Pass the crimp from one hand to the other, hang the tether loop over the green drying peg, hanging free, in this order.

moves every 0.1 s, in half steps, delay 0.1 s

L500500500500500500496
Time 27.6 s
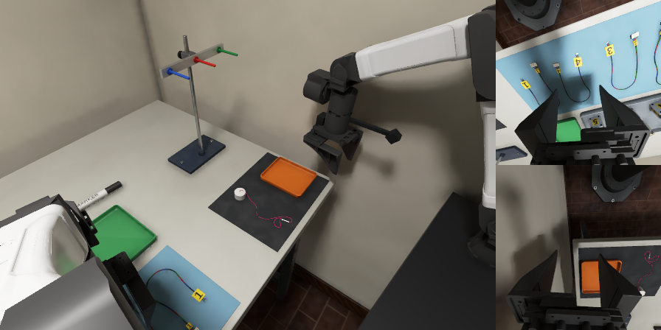C543 R560623385501600501428501431075 L448622284499600500425500434075

L509498511502498504500
L523496527507494510491
L546494554511488519500
L572492582519484527493
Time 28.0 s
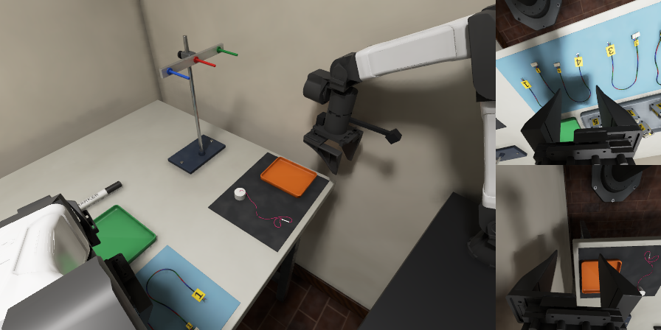C543 R560623385501600501428501431075 L450623285498600500425499433063

L592484607524480533500
L599478626529474535492
L598478634532470536500
L594482635531466534492
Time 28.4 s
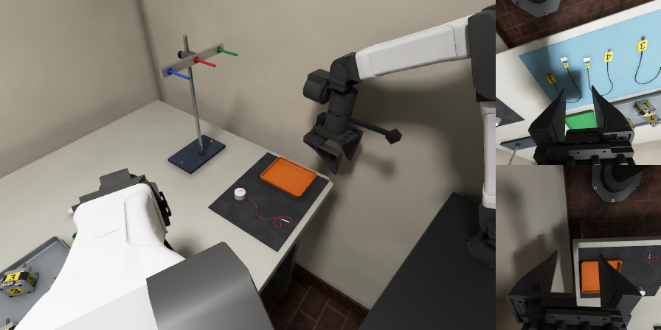C543 R560623385501600501428501431075 L466622300486599508427496431048

L592488632528464533500
L592492630526462534493
L591498634525462535500
L594510635523462536494
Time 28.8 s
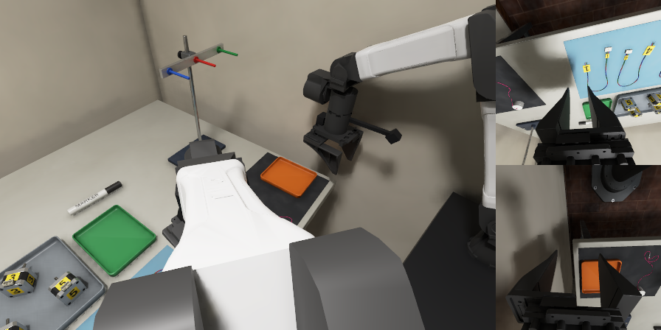C543 R560623385501600501428501431075 L482620316473595517435495424033

L600520628520464535500
L603524620517464534496
L604528613517466534500
L601536608517468532500
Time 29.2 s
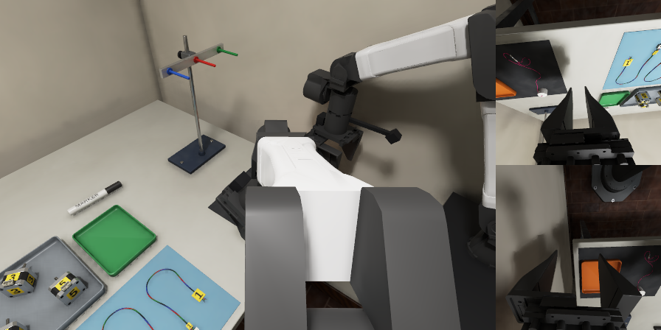C543 R560623385501600501428501431075 L499622336459588523444495418023

L590544593514470531500
L575548574510472526497
L554546550506476524500
L533540529502480519500
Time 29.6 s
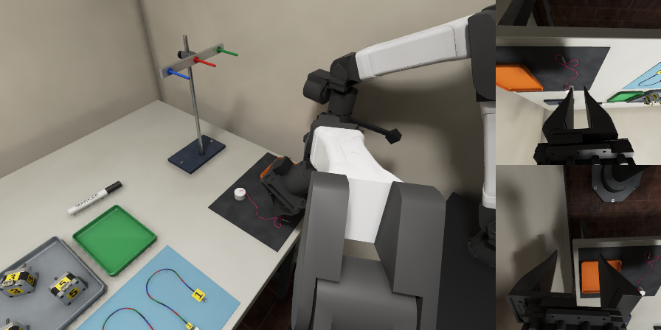C543 R560623385501600501428501431075 L514627351448581527452499412020

L516530510498484516500
L502520499
hold
hold
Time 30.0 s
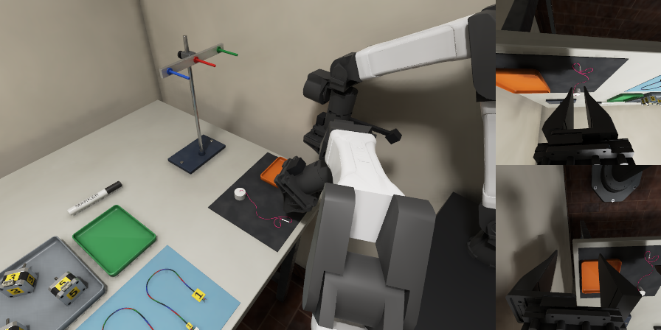C543 R560623385501600501428501431075 L517630354444579525456498410020

L494510492
hold
hold
hold
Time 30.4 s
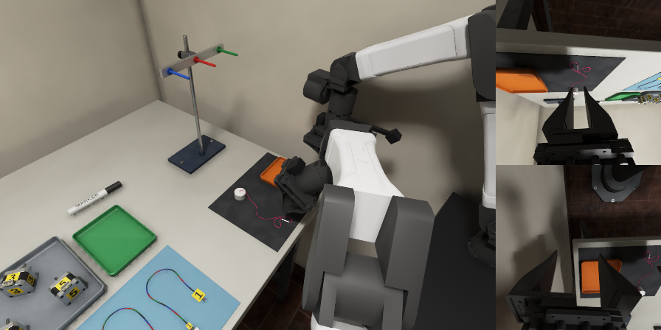C543 R560623385501600501428501431075 L516629353443578524457496410020

hold
L497530497498498501500
L497546497497496497496
L496558495496496495500
L496570495493496494500
L497572493
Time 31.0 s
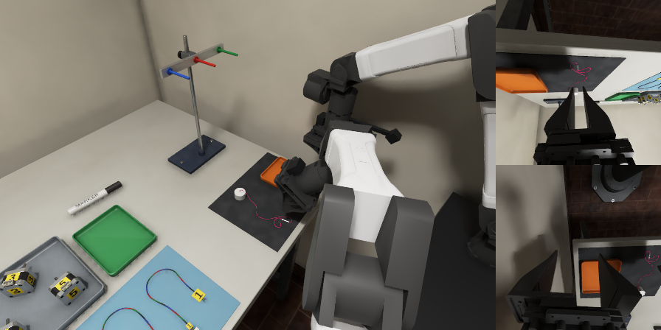C543 R560623385501600501428501431075 L516630353443578524458497409016

L496568495493496494500
L495562494
L493554494494496496497
L495550494
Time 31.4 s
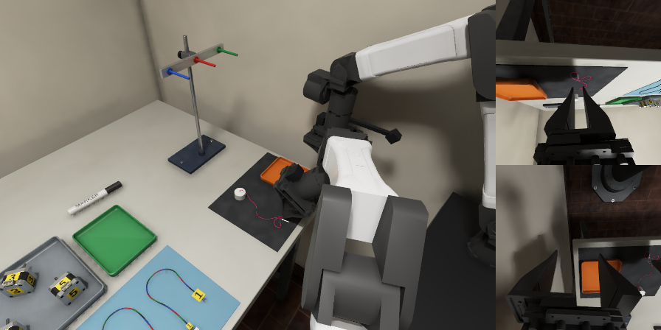C543 R560623385501600501428501431075 L516635353444580522458496409016

L495546494
L494546492495496498500
L494546492
hold
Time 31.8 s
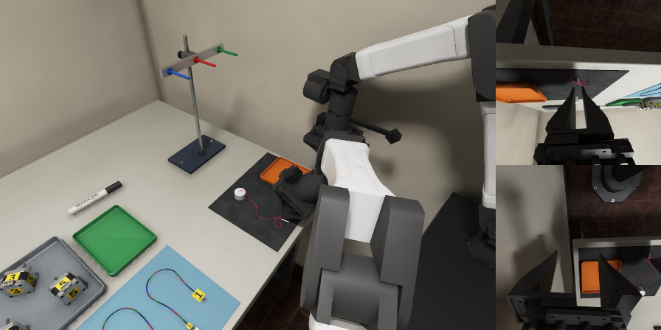C543 R560623385501600501428501431075 L516636353444580522458496409013

hold
hold
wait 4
L491538489493496499500
L488536488490496498500
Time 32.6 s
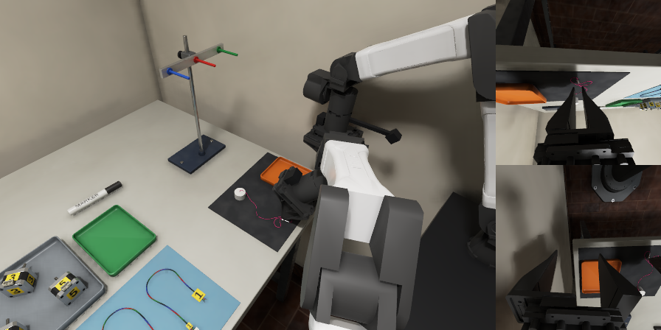C543 R560623385501600501428501431075 L516637353444580522458496409013

L488540492493494499500
L488544497495494498500
L490550492493496499500
L492552486493496499500
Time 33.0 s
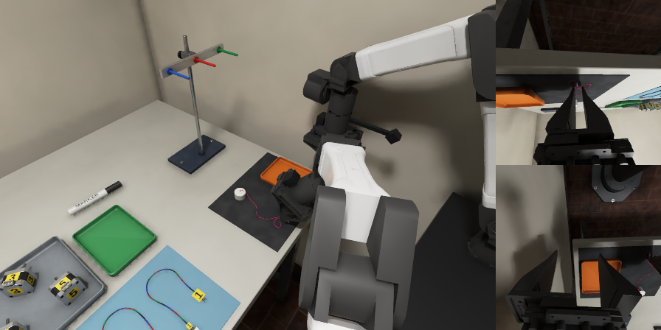C543 R560623385501600501428501431075 L515639353443580520459494409013

L494550487493496499500
L492552486
hold
hold
L495552480489498500500
L496552476487500501500
L497552475486500502500
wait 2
L496552476486500502487
hold
L494552472
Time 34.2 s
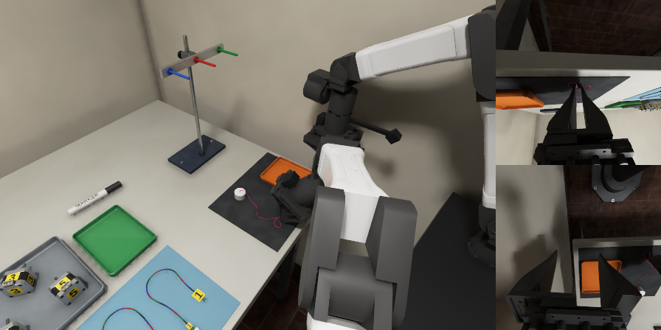C543 R560623385501600501428501431075 L515639353443580521459494409002

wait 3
R496494500504494505500 L496538476491502495500
R490488498510488508495 L498520481498502490500
R484478494517476514500 L501494487508506479500
R479466492525466522495 L504468494516508468500
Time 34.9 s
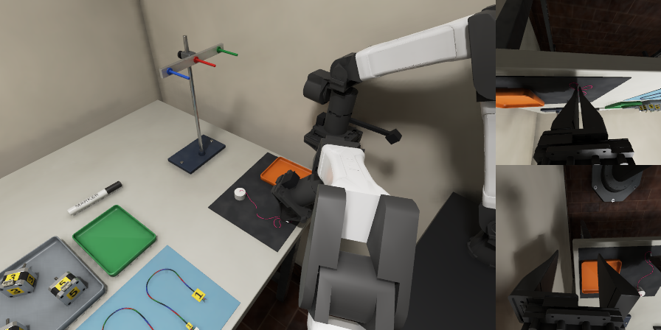C543 R560624384500600502429501430070 L515639353444580523459497409002

R467452491530456528500 L502442499524510461500
R460446494534452531497 L501420513534512454500
R456450496535450533500 L502406534546512451500
R456458496534450531496 L505402546554514449500
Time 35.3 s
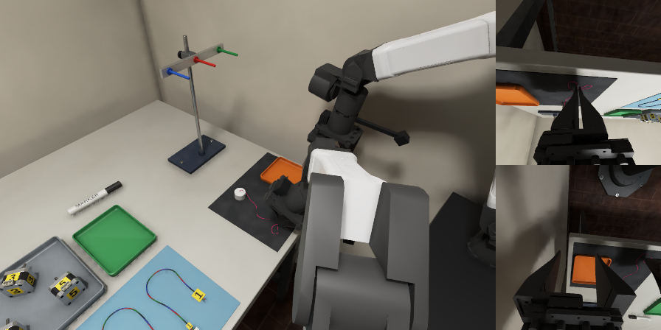C543 R557618382490599511440503420063 L513637348456586526458505410002

R458464495534450531500 L507410550557514450500
R457466493534448531497 L507426545555516451500
R455464494534448531500 L506440541552516450500
R454464495535448533497 L504444538549514449500
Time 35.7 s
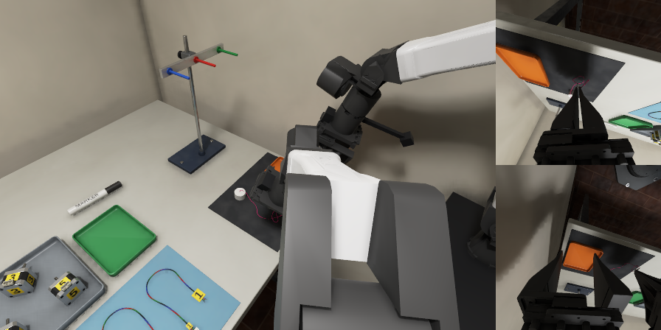C543 R553614380474594522459510409056 L512628351477586546460534415002

R453464493535446533500 L501442537551514448500
R452466491535446533497 L501434537554512449500
R454466490534446531500 L501428537554514449500
R451466489536446532497 L501426537557514450500
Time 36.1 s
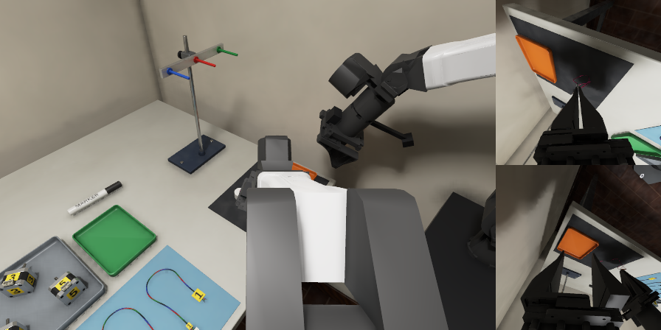C543 R549611378458587527477519405050 L510626352497581559467555423002

R450466487536446532500 L500432535556514448500
R450468487536446532497 L500440529553512447500
R450470486536446532500 L499450522550512446500
R450470487536446532497 L498454521550512445500
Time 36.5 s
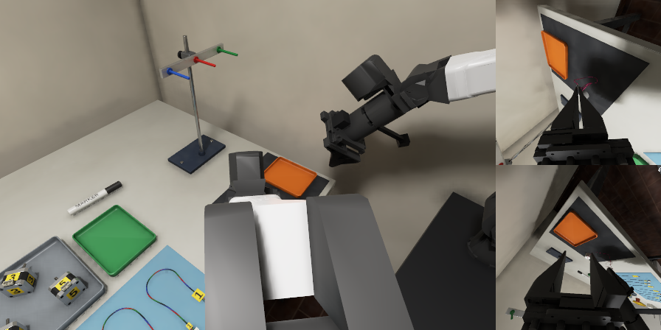C543 R545608377443577528494530405044 L508623354515568572479573435002

R452470487537446534500 L498458521550514445500
R452468487537446534497 L497466517547514444500
R453466484539446533500 L497476512543514445500
R451466485540446535497 L496476506541514446500
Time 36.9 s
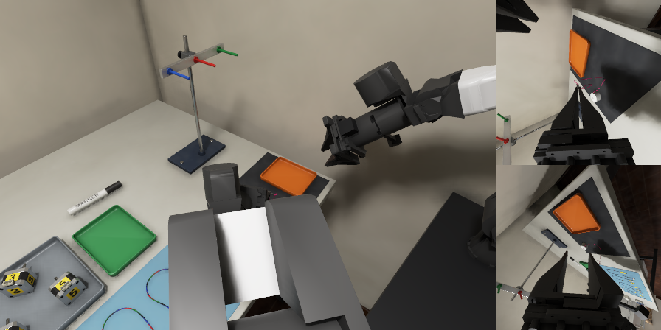C543 R541607375429567524509543410038 L506618357530547583495588452002

R453466484540446535500 L493462508542514448500
R452468482540446535497 L490448511546514451500
R453474479537444534500 L487444510546514455500
R453478479537444534500 L488448508542512461500
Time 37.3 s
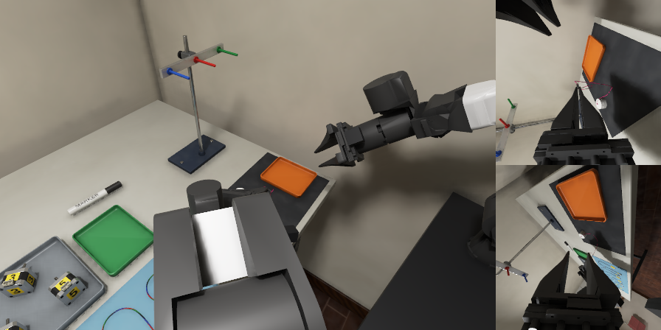C543 R536606372418555516522557421032 L504615359541525588513593467002

R455484479536444532500 L490454507535512466500
R456492476536444530495 L494456505531510475500
R457500473535442528500 L494458505525508482500
R459500472533444529500
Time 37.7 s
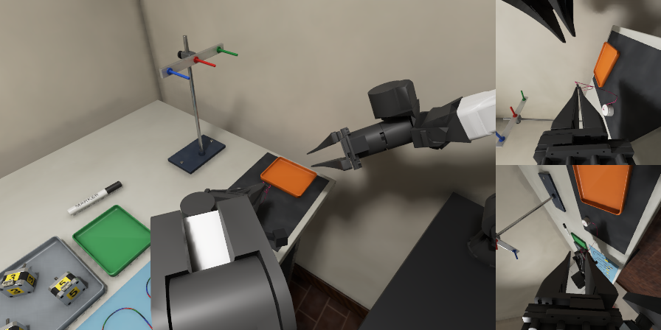C543 R531605370410543504531570435027 L503612359546509588524594477002

R462492473534444531500 L495478502
R460482474535446534496
R455474474538446535500
R454470475539448537500
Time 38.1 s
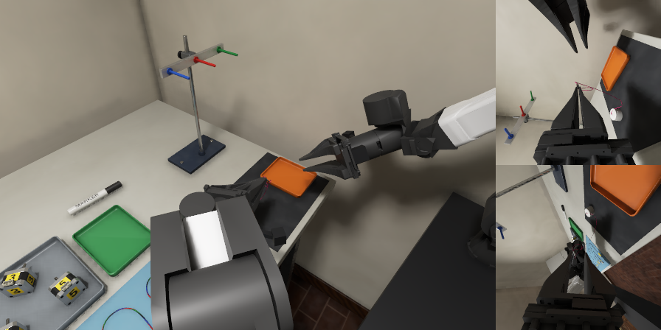C543 R526605367407534488535581452023 L503609359548505588526595481002

R450472472538448535500
R448472473536450536500
R450470477535454534500
R452468482533458533500
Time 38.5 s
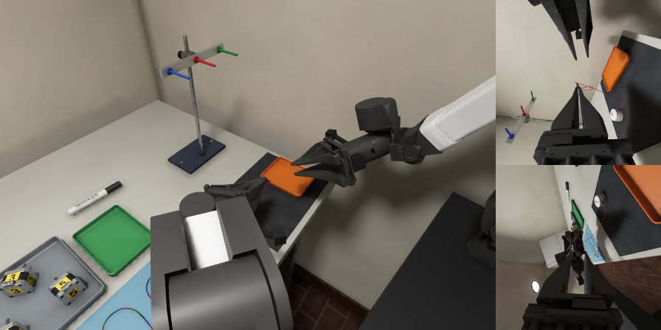C543 R521606363407526473534589469023 L503609359548505588526595481002

R460468485529466531500
R468472488524472524500
R478478490517480519500
hold
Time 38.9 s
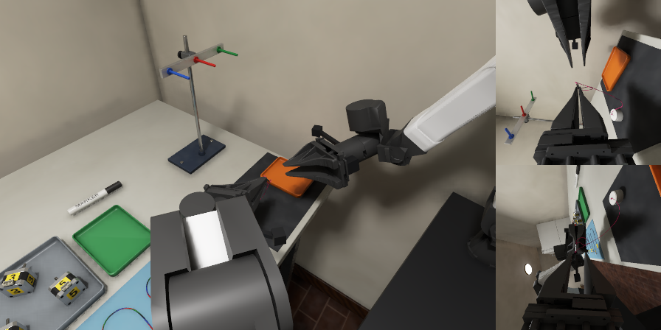C543 R517604362409521464529594482023 L503609359548505588526595481002

R488482497509490511500
hold
hold
hold
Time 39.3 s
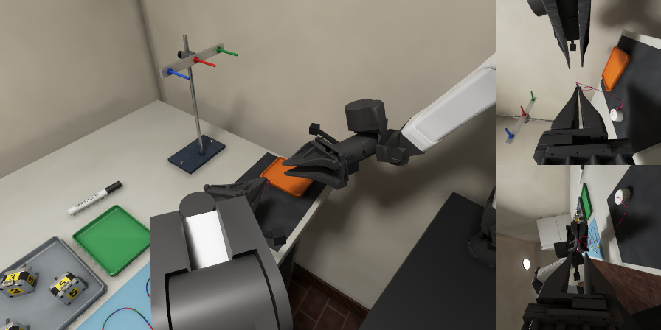C543 R517603361410519462527595485023 L503609359548505588526595481002

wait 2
R482494499502498504500
R474498496501498502497
R466502489500498500500
R459504481500496500500
R454504477500494500500
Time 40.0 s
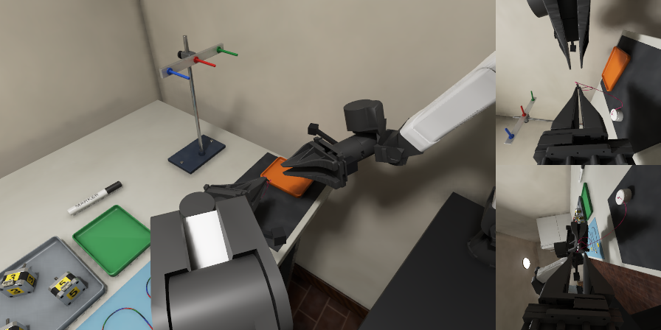C543 R515604360410519461527595485020 L503609359548505588526595481002

R453504478502494499500
R453502484
R457500487502498499497
R465500491
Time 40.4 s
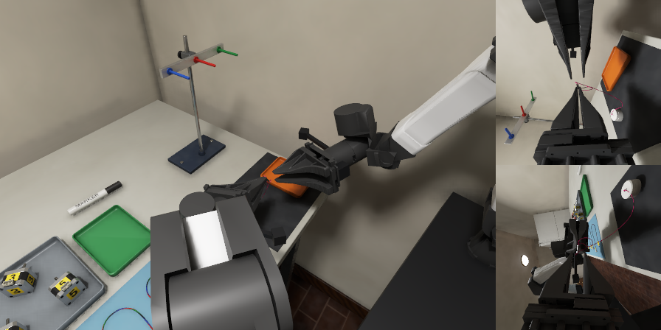C543 R510604356412520457528595486020 L503609359548505588526595481002

R474504496
hold
R486504502
hold
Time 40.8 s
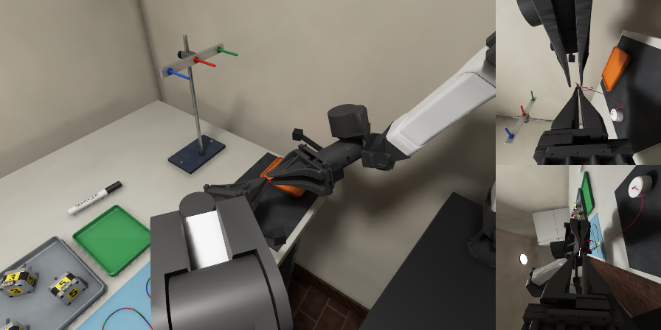C543 R507605355412520457529595487017 L503609359548504588526595481002

hold
hold
hold
hold
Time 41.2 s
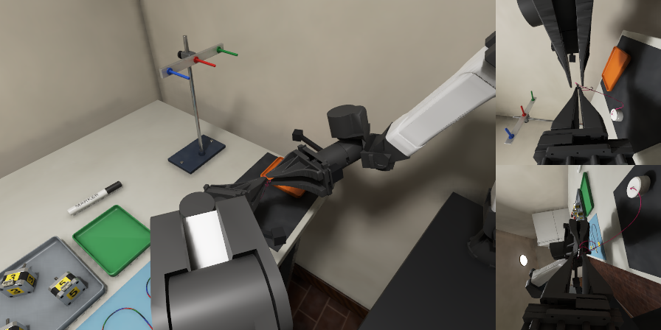C543 R507605355412521457529595486017 L503609359548504588526595481002

hold
hold
hold
hold
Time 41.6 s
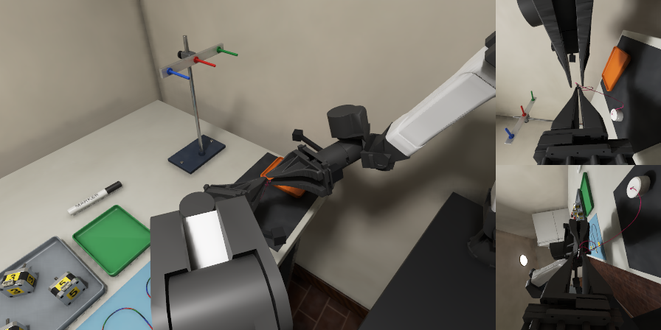C543 R507605355412521457529595486017 L503609359548504588526595481002

hold
R490498493498496501500
R492498486496490502500
R493498484495488502500
R492498482
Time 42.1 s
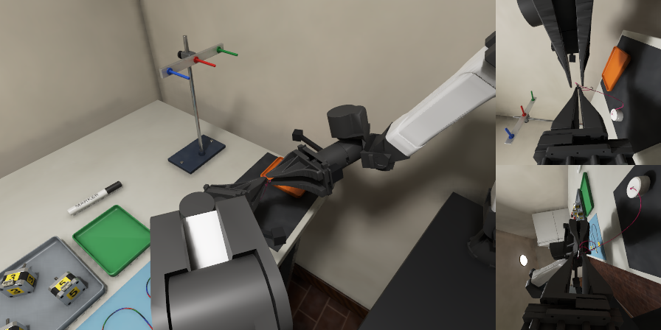C543 R507605355412520457529595486017 L503609359548504588526595481002

hold
R492498486
hold
hold
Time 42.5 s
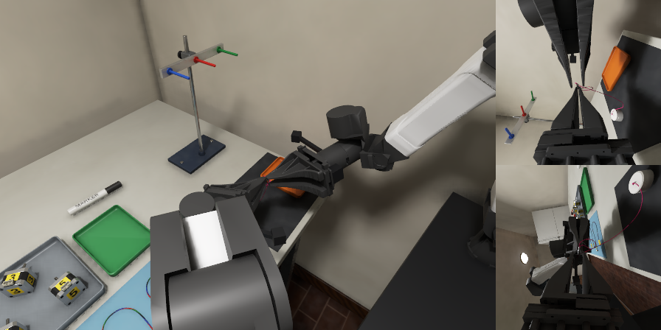C543 R507605353413520454529595486017 L503609359548504588526595481002

hold
hold
hold
hold
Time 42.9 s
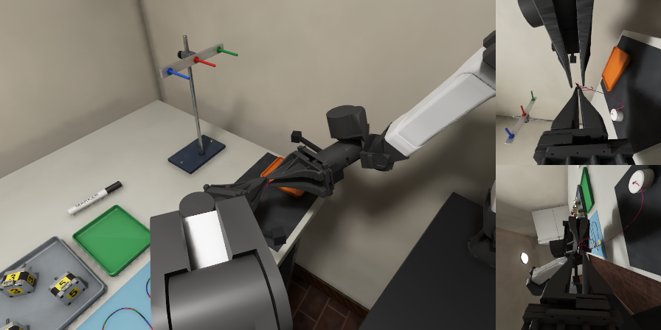C543 R507605353413520454529595486017 L503609359548504588526595481002

hold
hold
hold
R491496491499494503483
hold
